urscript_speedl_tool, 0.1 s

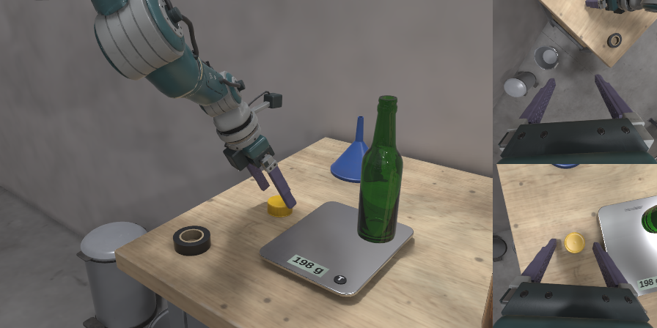R 40 403 767, 39 89 24, 52 0 -85, 74. L -205 173 881, 11 99 -10, 6 -11 -99, 80. Camera 446, -1 41 91, 100 4 0

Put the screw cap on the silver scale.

speedl(in_tool([-0.020, 0.003, 0.059, 0.02, 0.04, -0.01]), a=5) # right
rq_move(21) # right
speedl(in_tool([0.000, 0.000, 0.000, 0.00, 0.00, 0.00]), a=5) # left
rq_move(0) # left
